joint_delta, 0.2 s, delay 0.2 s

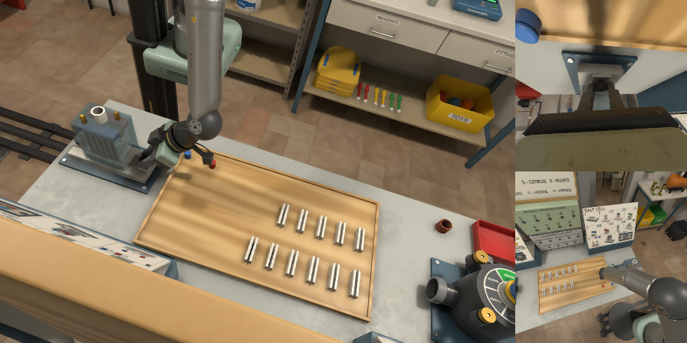R joints 64 39 -2 113 -54 53 -36, 86 -461 57, -66 -15 -73, 22 -97 0, 25. Torso joints 576. Base. Camera 422 -898 757, -6 59 -81, 95 28 13

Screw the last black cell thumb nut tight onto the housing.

R564594500291773721594475 B500500500
